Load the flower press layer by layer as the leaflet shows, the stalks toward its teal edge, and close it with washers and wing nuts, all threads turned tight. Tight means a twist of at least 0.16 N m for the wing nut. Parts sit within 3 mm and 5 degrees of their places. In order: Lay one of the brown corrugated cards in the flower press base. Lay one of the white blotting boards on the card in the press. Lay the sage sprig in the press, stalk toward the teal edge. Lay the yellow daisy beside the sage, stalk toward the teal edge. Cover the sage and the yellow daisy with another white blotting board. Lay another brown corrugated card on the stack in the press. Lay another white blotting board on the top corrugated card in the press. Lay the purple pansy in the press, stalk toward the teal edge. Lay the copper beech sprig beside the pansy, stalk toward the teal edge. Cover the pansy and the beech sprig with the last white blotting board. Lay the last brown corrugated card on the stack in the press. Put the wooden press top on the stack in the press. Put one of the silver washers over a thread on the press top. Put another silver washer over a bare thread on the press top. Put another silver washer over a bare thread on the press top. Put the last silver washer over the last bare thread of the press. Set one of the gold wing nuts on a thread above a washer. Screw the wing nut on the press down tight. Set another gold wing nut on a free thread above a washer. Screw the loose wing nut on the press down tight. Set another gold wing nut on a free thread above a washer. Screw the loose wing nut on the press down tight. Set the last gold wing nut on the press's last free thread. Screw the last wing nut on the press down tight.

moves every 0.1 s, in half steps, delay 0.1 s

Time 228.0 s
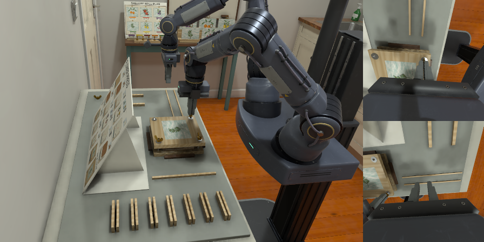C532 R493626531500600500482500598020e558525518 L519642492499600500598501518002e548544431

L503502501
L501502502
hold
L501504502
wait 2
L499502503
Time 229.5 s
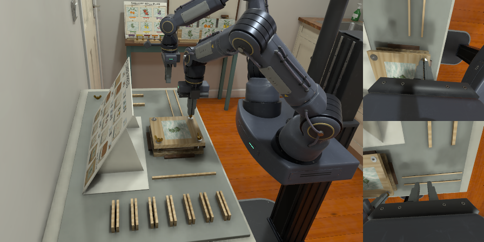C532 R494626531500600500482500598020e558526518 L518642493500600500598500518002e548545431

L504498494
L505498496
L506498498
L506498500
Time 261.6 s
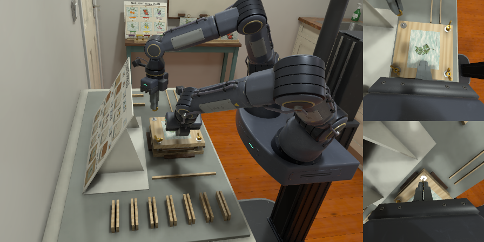C532 R483634486500600500550500587002e555544481 L507643459489583555598501518000e562554382

L503508503
hold
L501504502
L501504502
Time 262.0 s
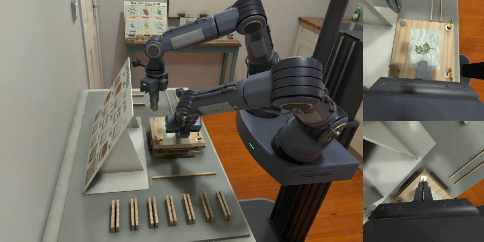C532 R483634486500600500550500587002e555545481 L507645460489583555598501518000e561555382

L501504502
L503504501
L503506501
hold
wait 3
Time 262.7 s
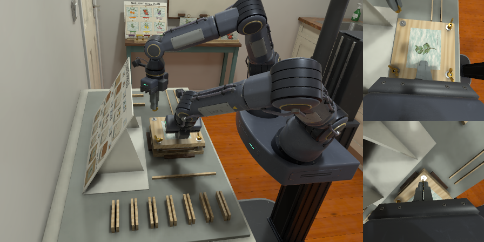C532 R483634486500600500550500587002e555545481 L506646460489583555598501518000e561555382

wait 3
R503504501
R503510501
R501518504
R501524504
R501524502
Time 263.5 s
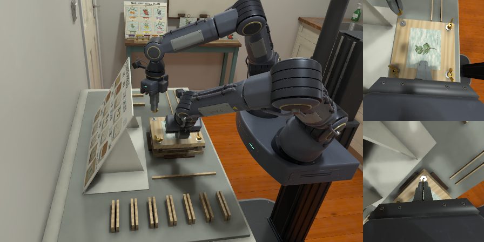C532 R483636486500600500550500587002e555545481 L506646460489583555598501518000e561556382

R502520499
R503514501
R501510502
R501508502
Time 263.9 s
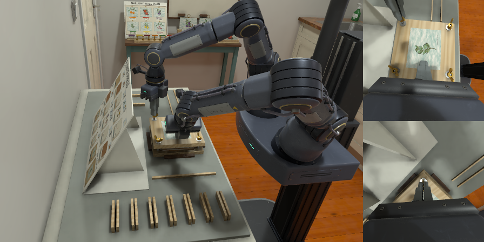C532 R483641486500600500549500587002e553547480 L506646460489583555598501518000e561556382

R501506502
hold
R503502501
hold
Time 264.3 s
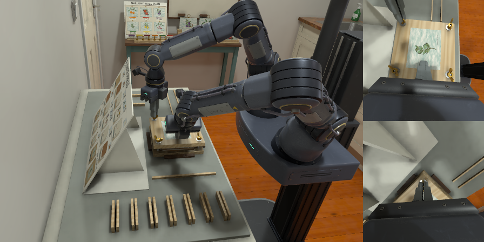C532 R483643486500600500550500587002e552548480 L506646460489583555598501518000e561556382

hold
R503500501500540500500
R503500501500578500500e506524470
R503500501500596500500
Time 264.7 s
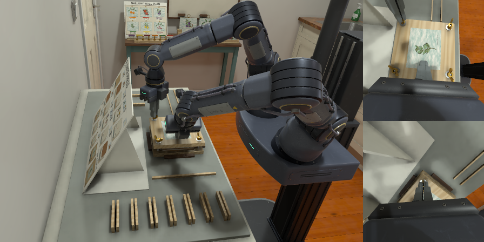C532 R483643486500600500565500576002e553548480 L506646460489583555598501518000e561556382

R503500501500596500500
R503500501500596500500e506530470
R503500501500596500500
R503500501500598500500
